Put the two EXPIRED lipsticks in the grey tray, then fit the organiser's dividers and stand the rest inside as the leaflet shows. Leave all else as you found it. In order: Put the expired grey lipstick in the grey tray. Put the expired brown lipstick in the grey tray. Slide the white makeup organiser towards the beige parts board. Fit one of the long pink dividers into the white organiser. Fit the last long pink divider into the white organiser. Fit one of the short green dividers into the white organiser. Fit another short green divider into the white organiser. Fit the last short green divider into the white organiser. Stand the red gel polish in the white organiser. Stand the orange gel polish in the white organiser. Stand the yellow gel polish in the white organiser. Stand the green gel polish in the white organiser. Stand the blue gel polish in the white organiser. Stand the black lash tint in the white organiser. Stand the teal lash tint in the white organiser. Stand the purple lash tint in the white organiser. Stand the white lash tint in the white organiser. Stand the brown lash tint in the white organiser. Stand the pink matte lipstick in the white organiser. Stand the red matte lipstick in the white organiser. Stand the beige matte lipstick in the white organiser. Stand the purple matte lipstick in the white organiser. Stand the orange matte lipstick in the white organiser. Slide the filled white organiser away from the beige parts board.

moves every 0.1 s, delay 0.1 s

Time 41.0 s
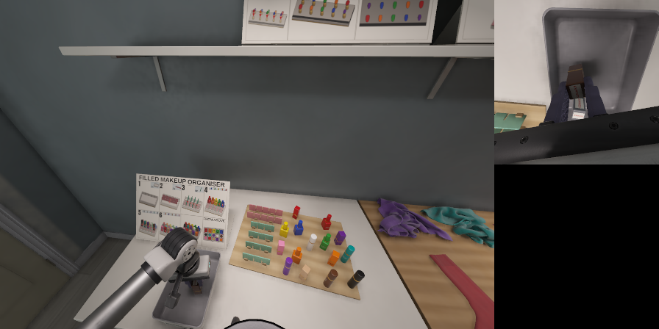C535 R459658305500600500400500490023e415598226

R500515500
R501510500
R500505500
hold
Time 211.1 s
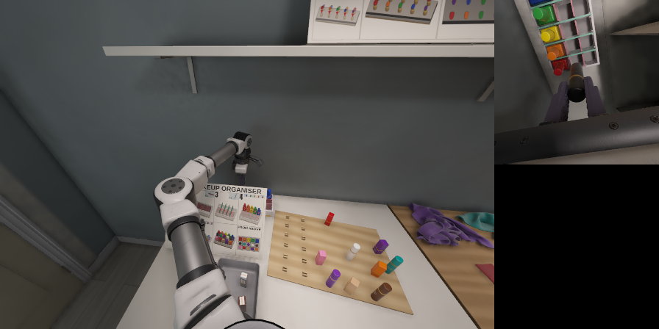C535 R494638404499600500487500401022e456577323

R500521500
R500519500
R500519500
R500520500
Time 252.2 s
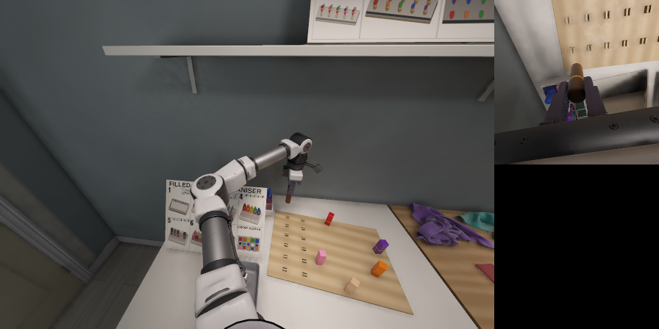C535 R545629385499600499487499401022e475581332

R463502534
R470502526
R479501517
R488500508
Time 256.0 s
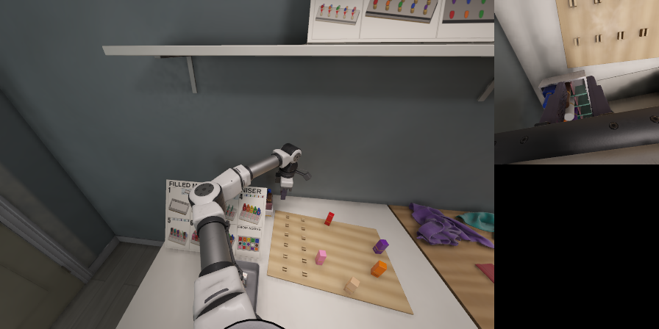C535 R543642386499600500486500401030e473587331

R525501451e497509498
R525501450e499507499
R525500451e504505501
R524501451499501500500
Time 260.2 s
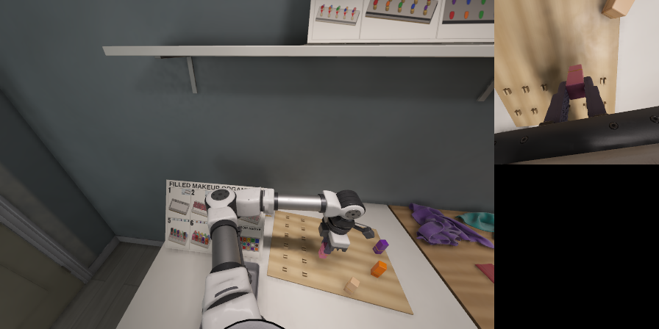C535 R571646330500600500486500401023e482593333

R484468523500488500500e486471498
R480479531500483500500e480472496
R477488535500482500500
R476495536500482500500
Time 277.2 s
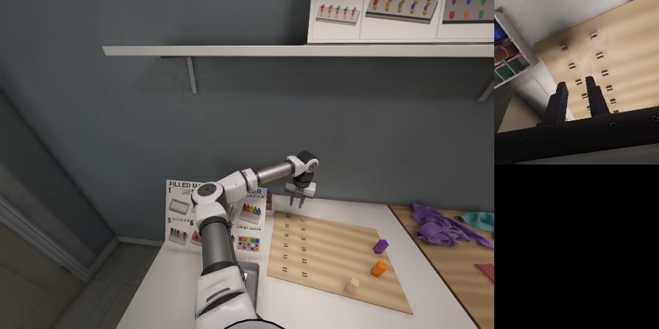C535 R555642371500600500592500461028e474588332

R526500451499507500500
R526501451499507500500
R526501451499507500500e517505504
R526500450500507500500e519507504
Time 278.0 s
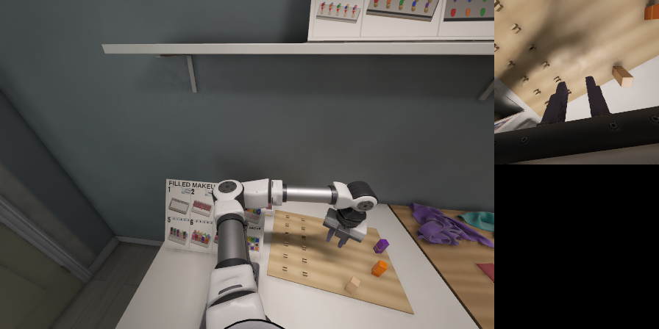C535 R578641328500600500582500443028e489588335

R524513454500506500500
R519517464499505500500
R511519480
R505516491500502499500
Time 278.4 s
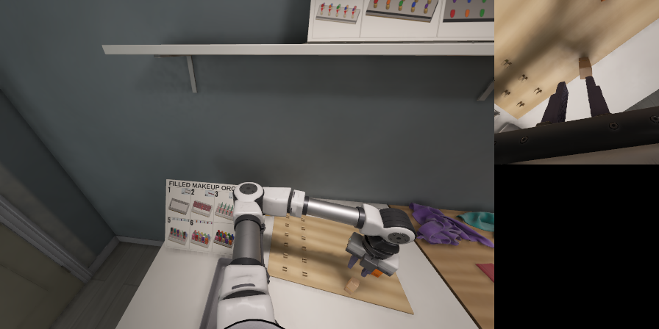C535 R588646309499600500577500436028e503591335

R501510497
R500504500
hold
hold
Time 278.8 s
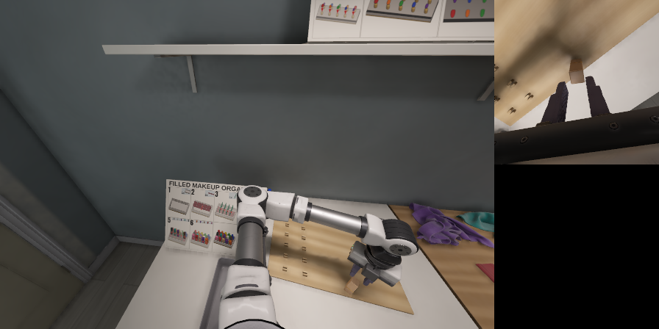C535 R589651306500600500576500434028e504594335

hold
R500500500500500500503
hold
R500503500500502500500
R500509500500506501500
R500514499500507501500
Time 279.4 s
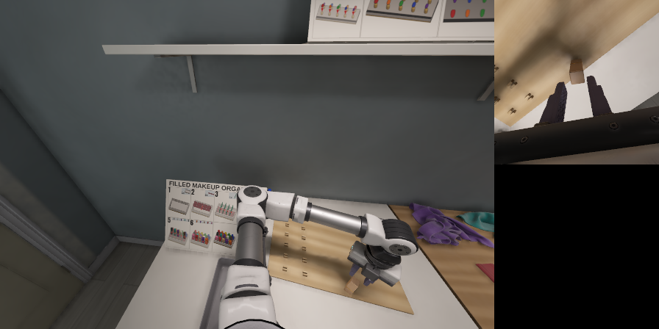C535 R589651306500600500575500434031e504594335

R500518499500505500500
R500518500500503500500
R500515500
R501510500
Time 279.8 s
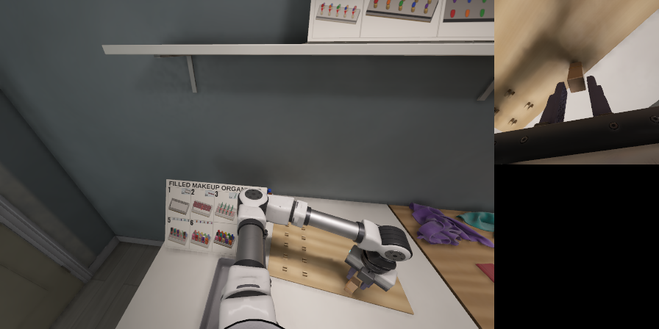C535 R589658306499600500569500428031e504597335

R500507500
hold
R500501500
hold
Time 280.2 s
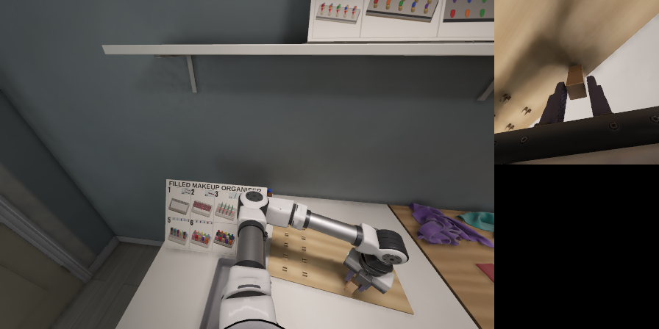C535 R589662306499600500569500428031e504598334

hold
R500500500500500500470
hold
hold
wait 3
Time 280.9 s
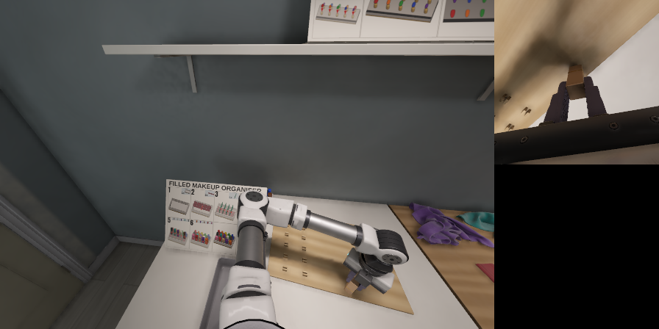C535 R589662306499600500569500428023e504598334

R500495500
R500486500
R500472500
R500459499
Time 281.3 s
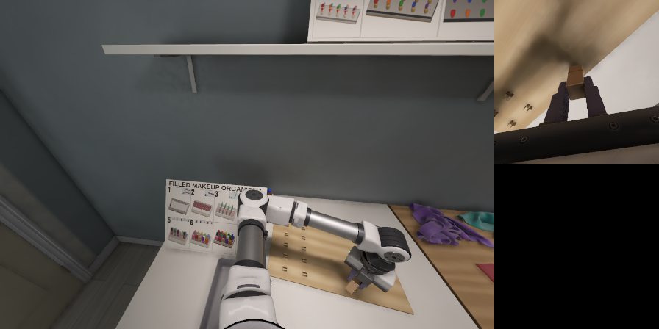C535 R589658306499600500569500428023e504597335

R498451501e498479503
R495449507e496478502
R490455518499498500500
R482467531499494500500
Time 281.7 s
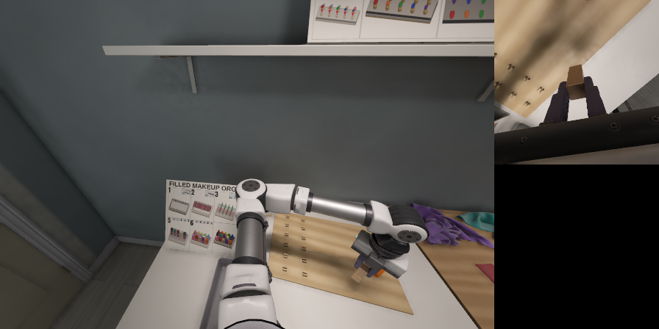C535 R588637308500600500569500428023e504588336

R476479541500492500500
R473489545500491501500
R473496547500491501500
R473501547500492500500
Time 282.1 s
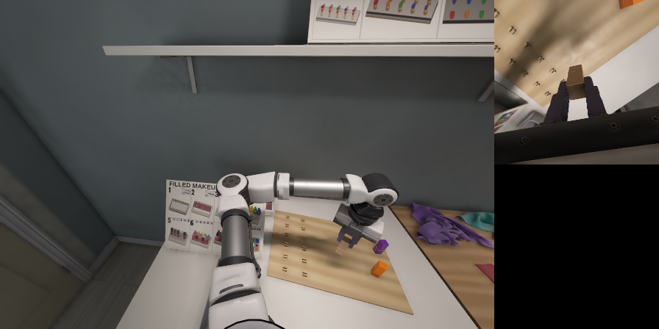C535 R578629326499600499578500437023e491583335

R472503547501492500500
R472503547501491500500
R473502547500491500500e479485494
R473502547500492500500e483485495
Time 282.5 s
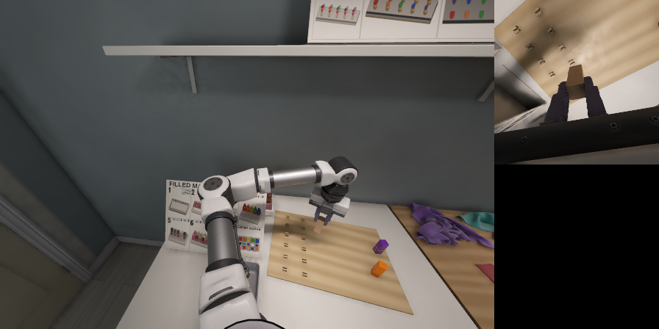C535 R566630347500600499585500448023e479583333

R472502548501492500500e487496496
R472502548501491500500
R472502547500491500500
R472503547500491500500
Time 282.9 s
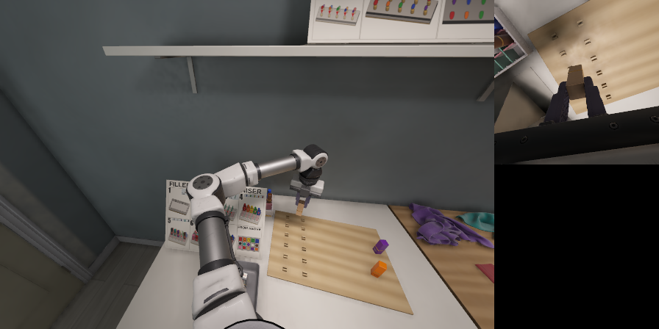C535 R554631368500600499591500459023e473580331

R470503545501491500500
R466502541501492501500
R460502534500492501500
R454502526500491500500
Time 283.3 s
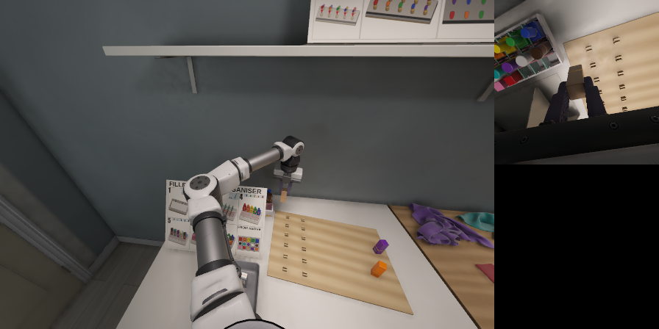C535 R539632386499600499596500471023e471579331

R450502518501491500500
R449501511501492500500
R456501506500493500500
R468501504500495500500
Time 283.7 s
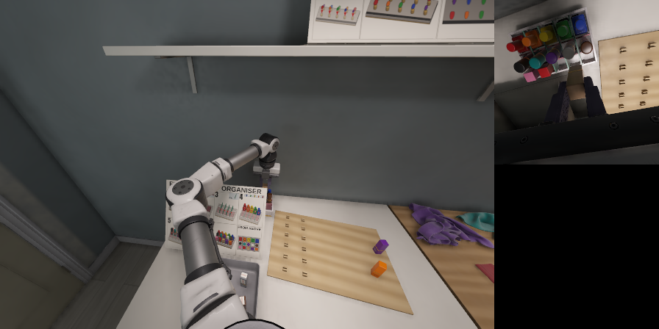C535 R518633393500600499599500484023e461580327

R480501502
R490500501500499501500
R496500501
hold
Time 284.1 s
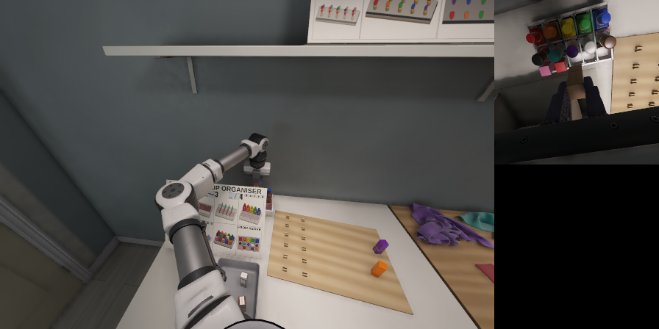C535 R510634394499600499599501487023e456580324

hold
hold
R501510500
R501521500500500499500
R500530500e498521498
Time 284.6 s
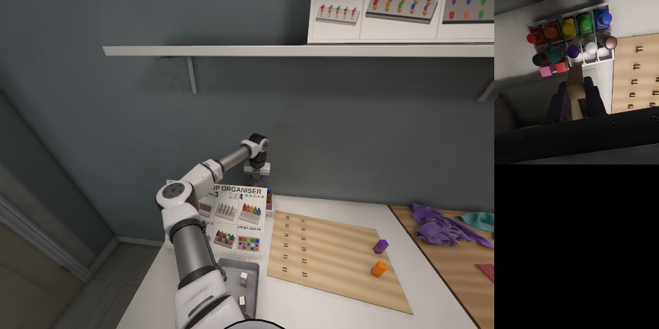C535 R510635395499600499599501487023e456580324

R499533500e499522498
R500529500e500515499
R500522500501500500500
R500518500
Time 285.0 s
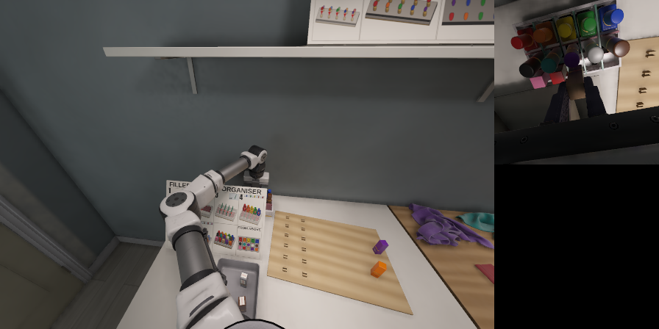C535 R510648394500600499599500487023e456588323

R500518500
R500520500
R500520500
R500516500
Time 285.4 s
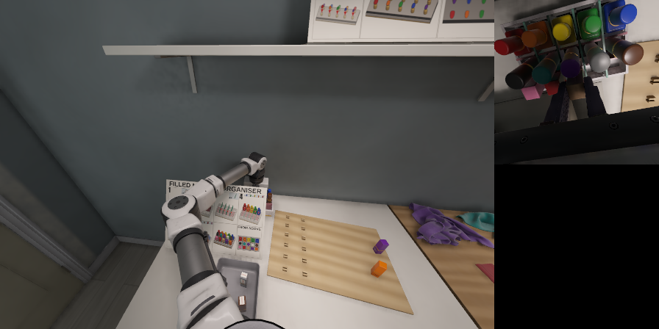C535 R510656394500600500599500487023e456592323

R501510500
R500505499
hold
hold
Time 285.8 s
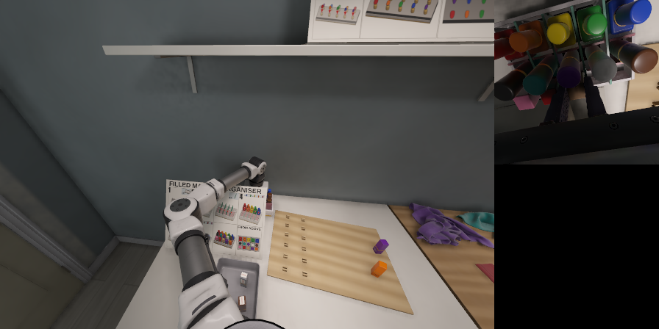C535 R510661394500600500599500487023e457594323

hold
R500501500499500500514
R500501500499500500505
hold
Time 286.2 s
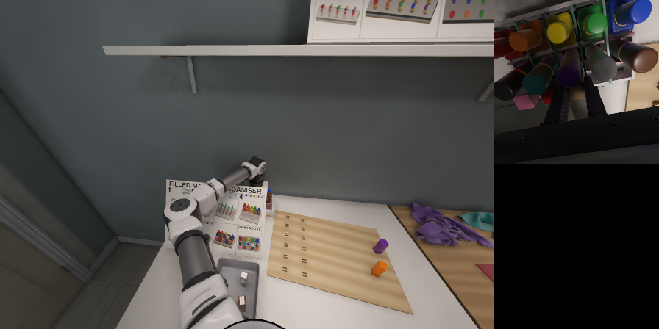C535 R510661394500600499599500487023e457594323

hold
hold
hold
R500496500
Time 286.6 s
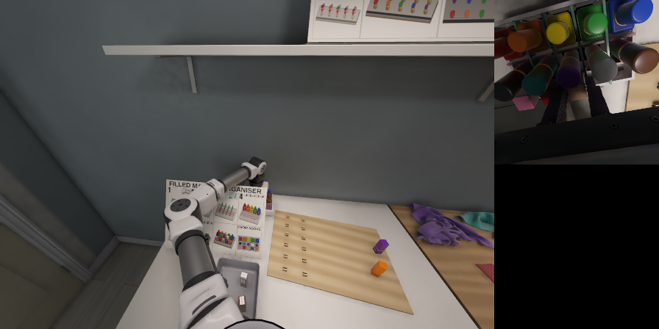C535 R510661394500600499599500487028e457594323

R500489500
R500480500
R501473500
R509468499
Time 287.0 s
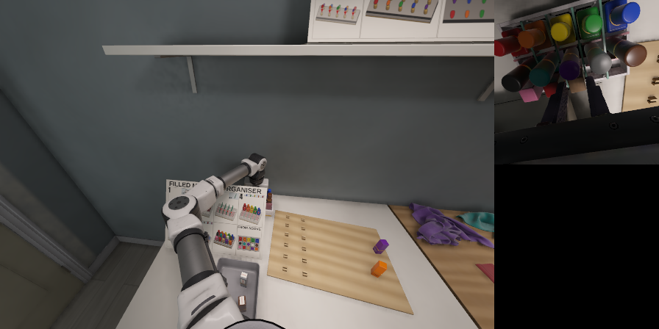C535 R511655394500600499599500487028e456592323

R521464497500499500500
R535470494
R546485492500499500500
R552496488500498500500
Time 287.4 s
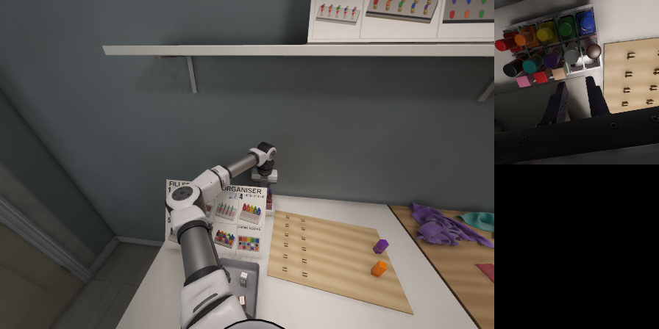C535 R522642393500600500599500488028e460585326

R552500484500498500500e527503512
R550500480500498500500
R549500478
R549500478500499500500
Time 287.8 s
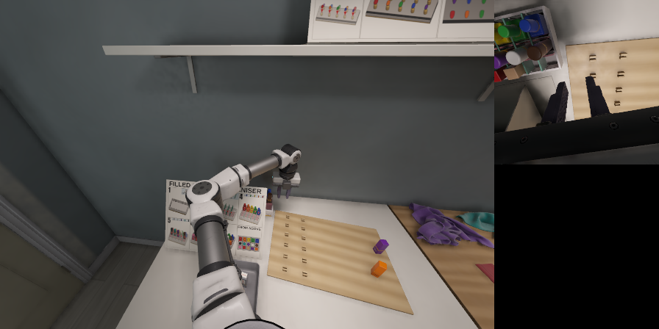C535 R544642385500600500600500491028e471585331

R549500477500498500500
R549500476
R549500476500498500500
R549500477
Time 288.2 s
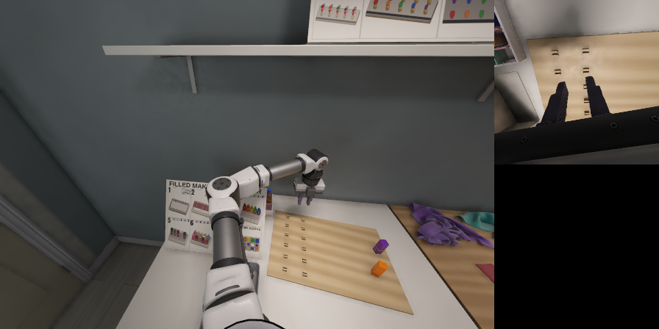C535 R565642375500600500600500493028e484584334

R549500477500499500500
R549500477500498499500e536504502
R549500476
R549501476500499500500
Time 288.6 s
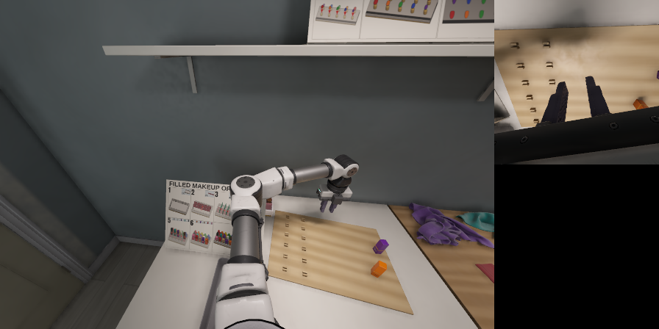C535 R587642365500600500600500496028e500585336

R549500477501498500500
R549500477
R549500476500498500500
R549501476
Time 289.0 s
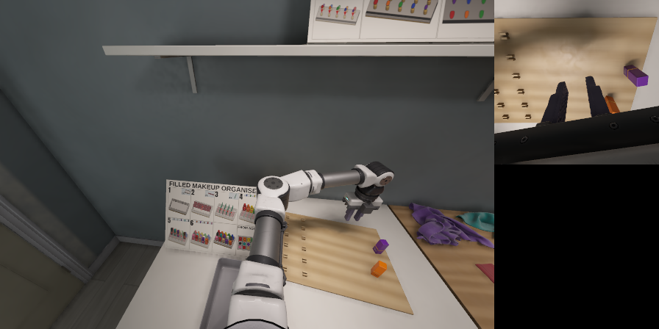C535 R608642355500600500600500498028e518584334

R549503476500499499500
R547507477500498499500
R544513479
R535517483501499500500
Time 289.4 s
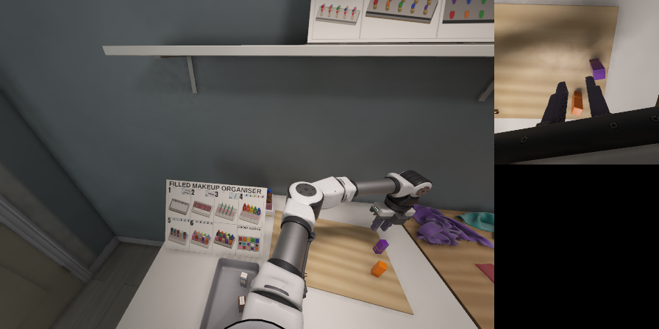C535 R629644345500600500600500501028e539584328

R520519490
R508515497
R502509500
R500504500
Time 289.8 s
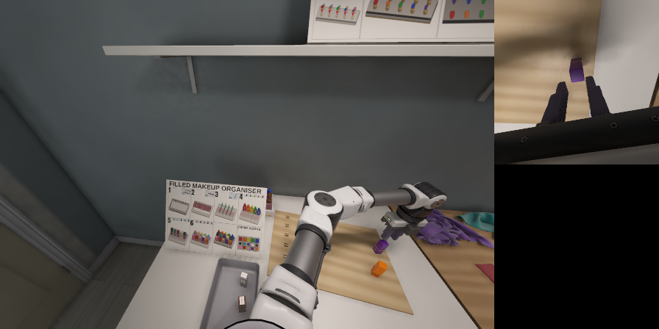C535 R637651341499600501600501501028e549587322

hold
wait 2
R500500500500500500503
hold
R500503500500501500500
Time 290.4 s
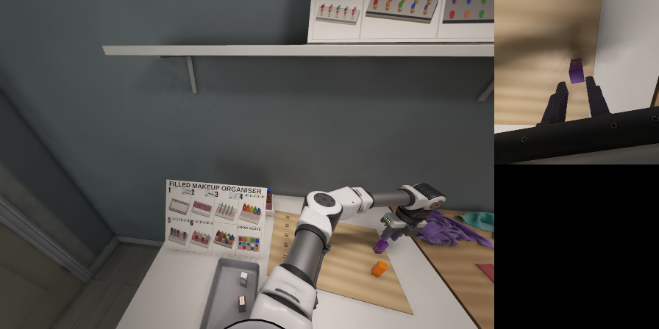C535 R637652341500600501600500501028e549588322

R500509500499504500500
R500515500499505500500
R501518500500504500500
R501518501
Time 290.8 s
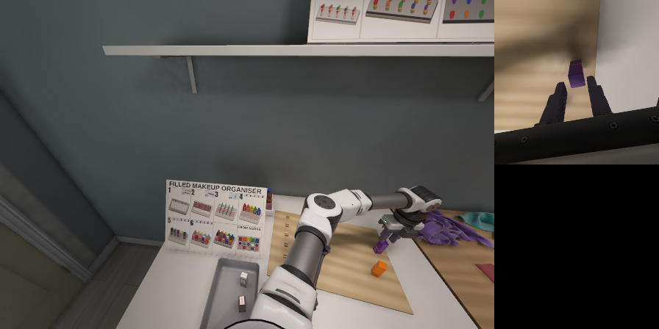C535 R637656341500600500600500496031e549590322

R500515501500501500500
R500511500
R500506499
R500503500
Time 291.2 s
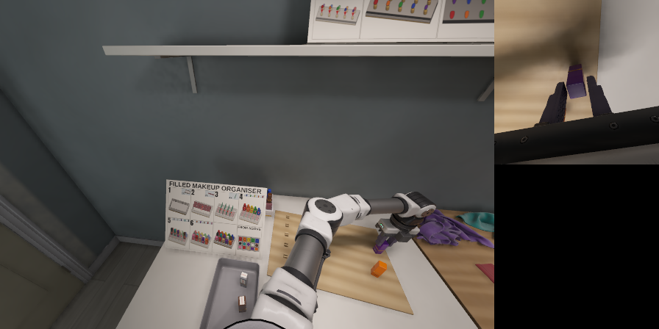C535 R637662341499600500600501495031e550593321

hold
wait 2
R500500500500500500470
hold
hold
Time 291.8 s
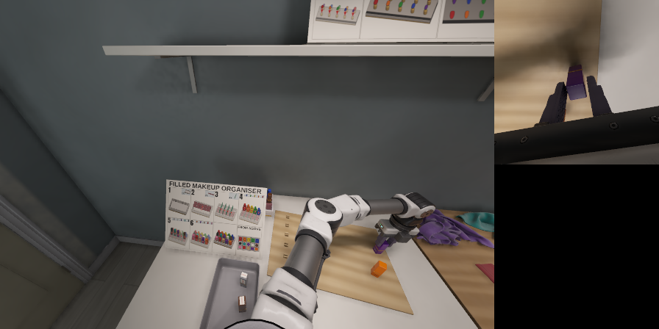C535 R637663341500600500600500495031e550593321

hold
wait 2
R500495500
R500485500
R500471500
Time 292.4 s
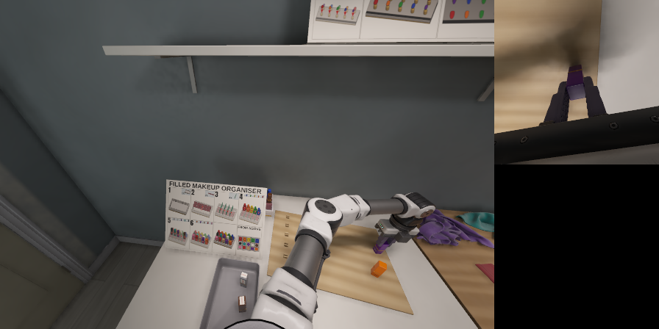C535 R637662341500600500600500495023e550593321

R500457499
R496449501
R491447504e491478506
R480455509
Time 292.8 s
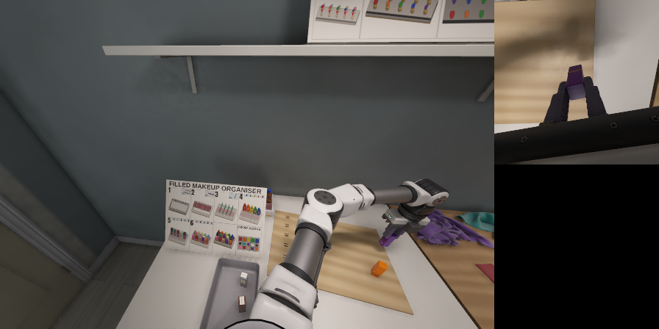C535 R636645341500600501600500495023e548585323

R466467515500501500500
R455480520500502500500
R450490523
R449497523499501501500
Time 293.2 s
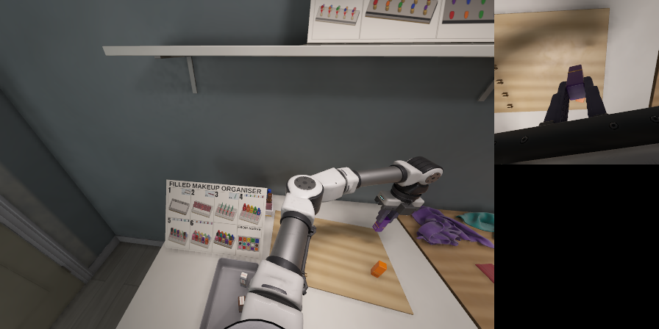C535 R623630347500600501600500493023e535579330

R449501523499501501500
R449503523
R449503523500501500500
R449502523500502500500
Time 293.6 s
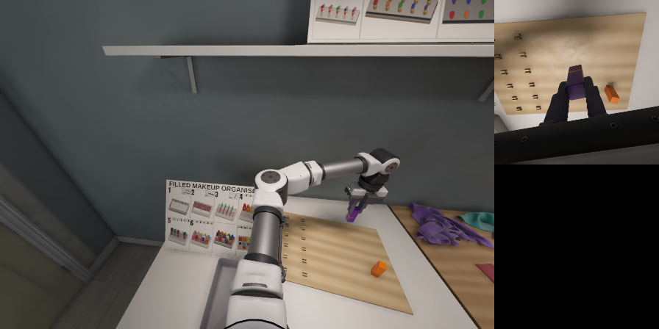C535 R601630357500600500600500492023e514579335

R449502524
R449503524499501500500
R449503523e460506497
R449502522500501501500
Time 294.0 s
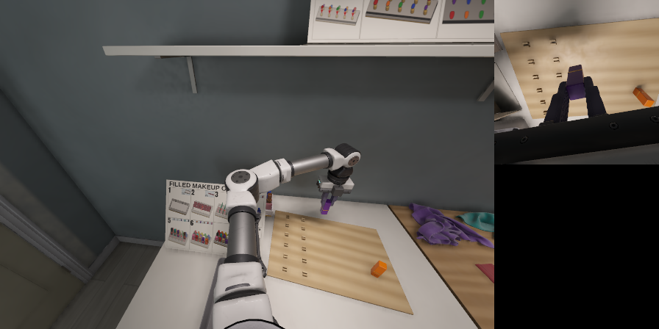C535 R578631367500600500599500490023e495580336

R449502523500502501500
R449503523
R449503523
R449502523500501500500
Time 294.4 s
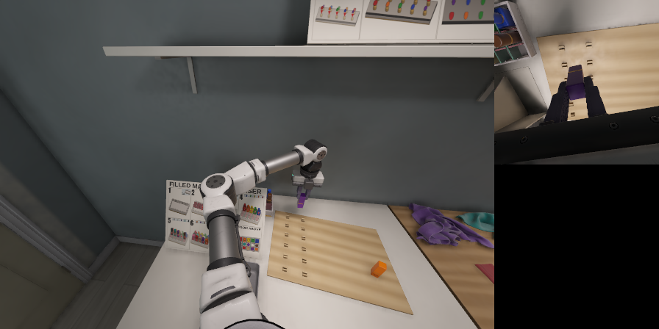C535 R556632377500600499599500488023e479581333

R449502523
R449502522
R450502521
R457502518
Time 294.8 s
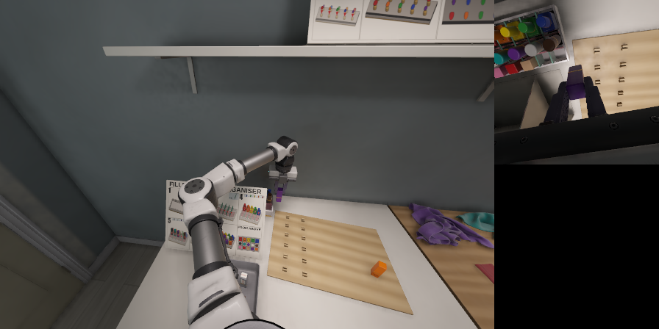C535 R534633387500600499599500487023e466582329

R469501513
R481501508
R490500505
hold
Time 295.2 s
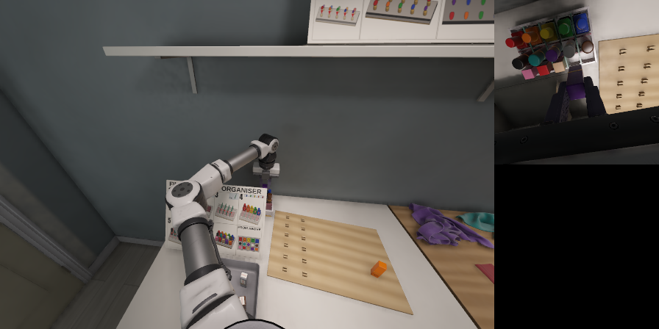C535 R520634393500600499599500487023e461581326

hold
hold
R500500500
R500502500
R500510500
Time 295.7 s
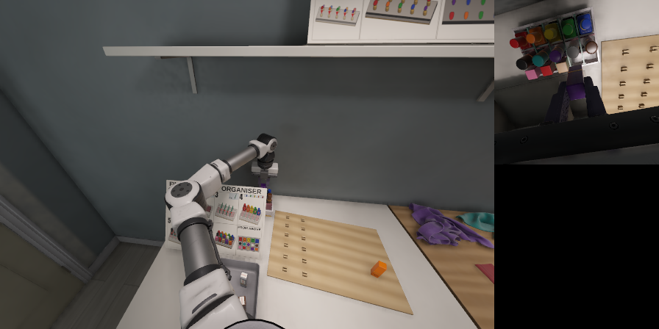C535 R519634394500600499599500487023e460581326

R500520500e500513500
R500530500e500520499
R500534500e500519499
R500528500
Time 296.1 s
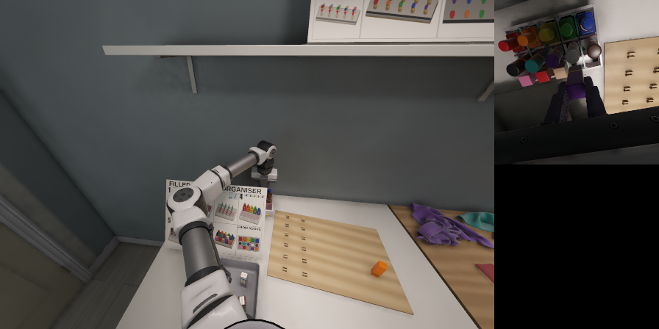C535 R519644393500600499599500487023e460587326

R500521500
R501518500
R502519500
R502520500
